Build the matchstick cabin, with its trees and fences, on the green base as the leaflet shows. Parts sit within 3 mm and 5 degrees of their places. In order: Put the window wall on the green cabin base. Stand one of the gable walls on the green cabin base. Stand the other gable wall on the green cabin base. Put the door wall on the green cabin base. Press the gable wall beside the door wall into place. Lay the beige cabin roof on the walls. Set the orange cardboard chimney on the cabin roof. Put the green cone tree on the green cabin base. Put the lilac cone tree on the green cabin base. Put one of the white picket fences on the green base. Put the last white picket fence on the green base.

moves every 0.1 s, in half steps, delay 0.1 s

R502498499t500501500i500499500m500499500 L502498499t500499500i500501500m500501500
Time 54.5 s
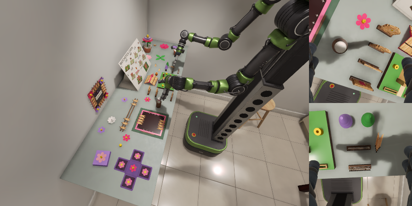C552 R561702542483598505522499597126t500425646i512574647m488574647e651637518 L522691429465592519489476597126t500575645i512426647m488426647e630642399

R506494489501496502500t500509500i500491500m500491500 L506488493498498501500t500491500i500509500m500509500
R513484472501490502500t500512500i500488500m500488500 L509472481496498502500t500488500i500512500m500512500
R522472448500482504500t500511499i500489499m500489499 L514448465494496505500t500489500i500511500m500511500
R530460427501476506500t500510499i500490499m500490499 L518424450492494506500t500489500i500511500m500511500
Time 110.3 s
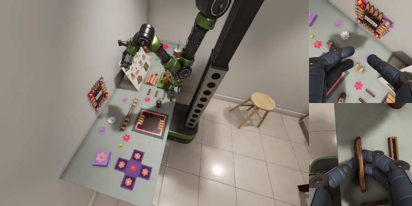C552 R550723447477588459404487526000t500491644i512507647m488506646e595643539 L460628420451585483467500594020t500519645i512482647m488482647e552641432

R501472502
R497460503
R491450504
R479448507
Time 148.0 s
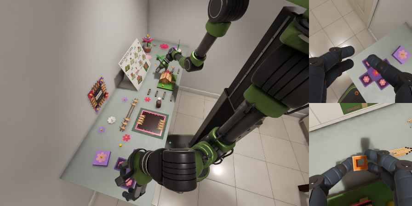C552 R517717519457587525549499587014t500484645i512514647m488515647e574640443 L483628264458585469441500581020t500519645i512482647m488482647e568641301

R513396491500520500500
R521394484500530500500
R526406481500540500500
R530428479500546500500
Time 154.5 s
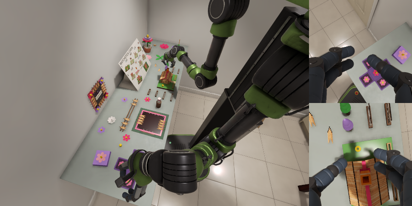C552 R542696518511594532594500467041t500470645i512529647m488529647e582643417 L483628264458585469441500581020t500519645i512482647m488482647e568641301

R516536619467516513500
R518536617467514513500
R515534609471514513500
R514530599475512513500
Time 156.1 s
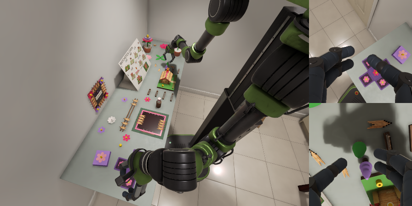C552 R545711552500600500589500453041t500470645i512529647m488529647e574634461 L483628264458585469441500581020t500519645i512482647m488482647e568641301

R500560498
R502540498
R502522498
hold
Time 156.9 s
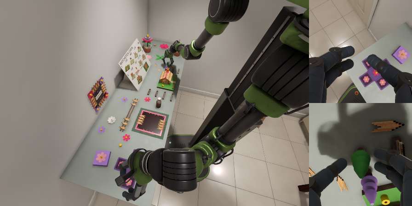C552 R544722552501600500588499453041t500470645i512529647m488529647e573631466 L484628264458585469441500581020t500519645i512482647m488482647e568641301

Rt500505500m500495500
Rt500505500i500495500m500495500
Rt500505500i500495500m500495500
Rt500505500i500495500m500495500
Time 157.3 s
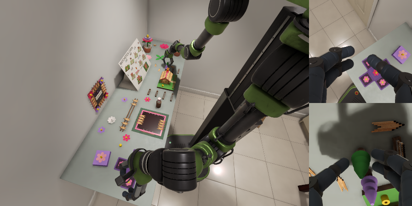C552 R544722552501600500588499453032t500475645i512524647m488524647e573631465 L483628264458585469441500581020t500519645i512482647m488482647e568641301

Rt500505500i500495500m500495500
Rt500505500i500495500m500495500
Rt500505500i500495500m500495500
Rt500505500i500494500m500495500
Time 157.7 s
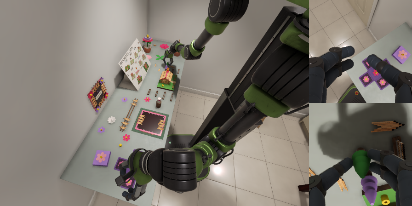C552 R544722552500600500588499453020t500481645i512518647m488518647e573631465 L483628264458585469441500581020t500519645i512482647m488482647e568641301

Rt500501500i500499500m500499500
Rt500504499i500497499m500498499
Rt500506497i500495497m500496498
R502498498i500495498
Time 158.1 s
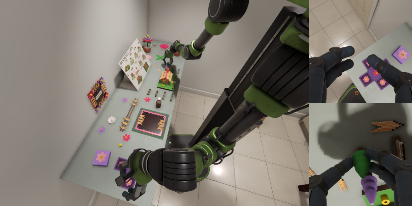C552 R544721552501600500588499453017t500483646i512516647m488517647e573631465 L483628264458585469441500581020t500519645i512482647m488482647e568641301

R502494498t500506498i500495498m500495499
R502488498t500506498i500494498
R502478500t500507498m500494498
R502470500t500508498i500493498m500493498
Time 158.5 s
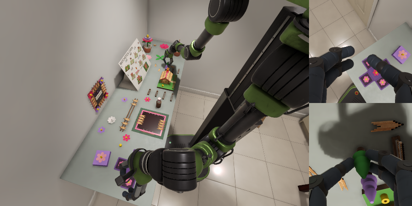C552 R544720552500600500588499453016t500484645i512516646m488516647e573632465 L483628264458585469441500581020t500519645i512482647m488482647e568641301

R502458500
R502452498
R502456498
R502468498
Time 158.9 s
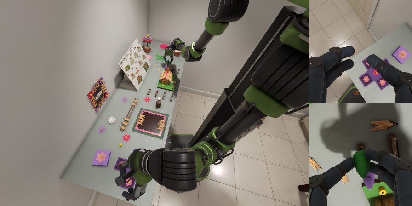C552 R544713552500600500588500453015t500484645i512516647m488516647e573633462 L483628264458585469441500581020t500519645i512482647m488482647e568641301

R502480498
R502486498
hold
hold
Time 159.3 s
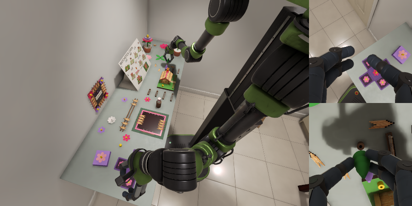C552 R544710552500600500588499453015t500484645i512516647m488516647e574634461 L483628264458585469441500581020t500519645i512482647m488482647e568641301

hold
R502478496
R501456492
R500430480502500502500
R496414464502498502500
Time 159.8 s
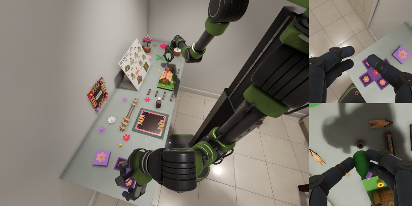C552 R544706551500600500588500453015t500484645i512516647m488516647e574635458 L483628264458585469441500581020t500519645i512482647m488482647e568641301

R494406438502498504500
R492408418500496504500
R490420399501496506500
R489432387501494506500
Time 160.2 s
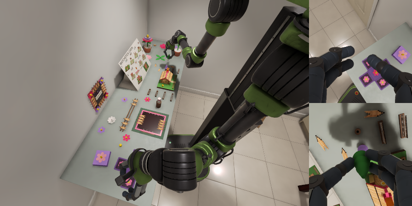C552 R543691541498600501589502455015t500484645i512516647m488516647e576640446 L483628264458585469441500581020t500519645i512482647m488482647e568641301

R490448376503494508500
R491458374503492508500
R493470370503492508500
R493476370503490510500
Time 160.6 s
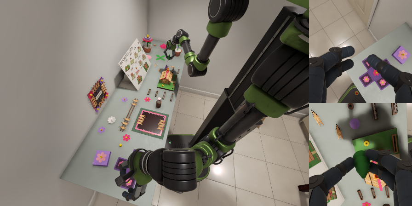C552 R541682521494600504591507458015t500484645i512516647m488516647e579643426 L483628264458585469441500581020t500519645i512482647m488482647e568641301

R493486368503490512500
R493492368503490512500
R487498369503488514500
R481500373504486516500
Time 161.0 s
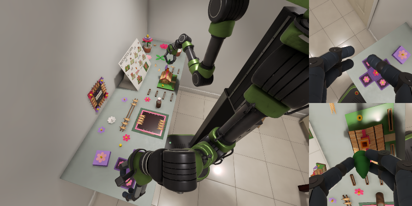C552 R539680498488599506592513464015t500484645i512516647m488516647e585641404 L483628264458585469441500581020t500519645i512482647m488482647e568641301

R467502389504484520500
R455504410504482520500
R458516442504486516500
R469526471
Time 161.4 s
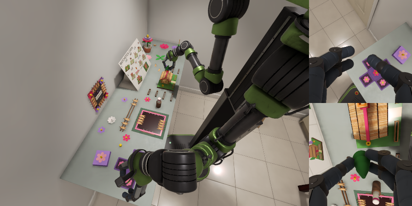C552 R533680480477597507593524473015t500484645i512516647m488516647e592637390 L483628264458585469441500581020t500519645i512482647m488482647e568641301

R485524491501496506500
hold
hold
hold
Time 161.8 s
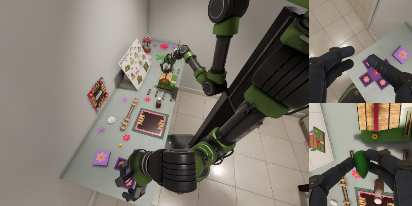C552 R529683478474596507593527476015t500484645i512516647m488516647e593637390 L483628264458585469441500581020t500519645i512482647m488482647e568641301

hold
R502522502497500492500
R500546502496500484500
R500576502493500473500
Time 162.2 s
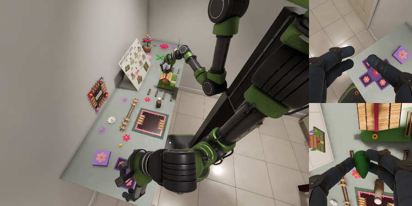C552 R529685478476597506594525476015t500484645i512516647m488516647e593637391 L483628264458585469441500581020t500519645i512482647m488482647e568641301

R498594502491500467500
R498604502490500465500
R498604502491500467500t500508497m500492497
R500584502494500477500
